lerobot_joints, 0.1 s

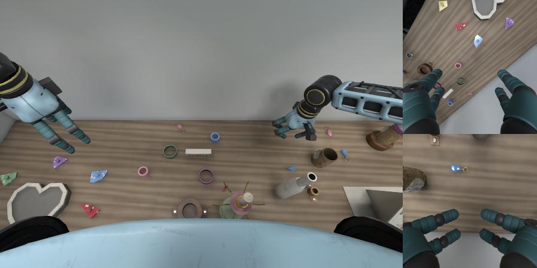R joints 92 64 -118 102 86 -65 -53, 438 -321 120, -3 0 -100, -4 100 0, 30, tips 18 -23 109, 19 23 109, -19 23 109, -19 -23 109. L joints 82 89 -68 133 100 -101 -93, 335 321 330, -1 0 -100, 74 67 0, 96, tips 18 56 131, 19 -56 131, -19 -56 131, -19 56 131. Torso joints 777. Base. Head 0 60. Camera 119 2 680, 50 0 -87, 0 -100 0
{"right_j1.pos": 91.9, "right_j2.pos": 63.8, "right_j3.pos": -118.4, "right_j4.pos": 102.1, "right_j5.pos": 85.9, "right_j6.pos": -65.1, "right_j7.pos": -53.2, "right_grip.pos": 27, "right_thumb_x.pos": 18.3, "right_thumb_y.pos": -23.4, "right_thumb_z.pos": 109.3, "right_index_x.pos": 18.6, "right_index_y.pos": 23.3, "right_index_z.pos": 109.1, "right_middle_x.pos": -18.6, "right_middle_y.pos": 23.1, "right_middle_z.pos": 109.3, "right_ring_x.pos": -18.6, "right_ring_y.pos": -22.8, "right_ring_z.pos": 109.1, "left_j1.pos": 82.3, "left_j2.pos": 88.9, "left_j3.pos": -68.0, "left_j4.pos": 132.9, "left_j5.pos": 99.8, "left_j6.pos": -100.8, "left_j7.pos": -92.9, "left_grip.pos": 86, "left_thumb_x.pos": 18.5, "left_thumb_y.pos": 56.0, "left_thumb_z.pos": 131.0, "left_index_x.pos": 18.6, "left_index_y.pos": -55.8, "left_index_z.pos": 131.2, "left_middle_x.pos": -18.6, "left_middle_y.pos": -56.0, "left_middle_z.pos": 130.7, "left_ring_x.pos": -18.6, "left_ring_y.pos": 56.4, "left_ring_z.pos": 130.9, "t1.pos": 777.4, "forward.pos": 0.0, "left.pos": 0.0, "turn_left.pos": 0.0, "pan.pos": 0.1, "tilt.pos": 60.2}

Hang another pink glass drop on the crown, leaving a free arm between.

{"right_j1.pos": 92.0, "right_j2.pos": 63.8, "right_j3.pos": -118.4, "right_j4.pos": 102.2, "right_j5.pos": 85.8, "right_j6.pos": -65.2, "right_j7.pos": -53.0, "right_grip.pos": 27, "right_thumb_x.pos": 18.3, "right_thumb_y.pos": -23.4, "right_thumb_z.pos": 109.2, "right_index_x.pos": 18.6, "right_index_y.pos": 23.4, "right_index_z.pos": 109.0, "right_middle_x.pos": -18.6, "right_middle_y.pos": 22.7, "right_middle_z.pos": 109.2, "right_ring_x.pos": -18.6, "right_ring_y.pos": -22.2, "right_ring_z.pos": 109.4, "left_j1.pos": 82.2, "left_j2.pos": 89.2, "left_j3.pos": -68.1, "left_j4.pos": 132.9, "left_j5.pos": 99.8, "left_j6.pos": -100.7, "left_j7.pos": -93.2, "left_grip.pos": 86, "left_thumb_x.pos": 18.5, "left_thumb_y.pos": 56.0, "left_thumb_z.pos": 131.0, "left_index_x.pos": 18.6, "left_index_y.pos": -56.7, "left_index_z.pos": 130.8, "left_middle_x.pos": -18.6, "left_middle_y.pos": -56.4, "left_middle_z.pos": 130.6, "left_ring_x.pos": -18.6, "left_ring_y.pos": 57.1, "left_ring_z.pos": 131.3, "t1.pos": 777.4, "forward.pos": -0.6, "left.pos": -54.2, "turn_left.pos": 0.0, "pan.pos": 0.1, "tilt.pos": 60.1}
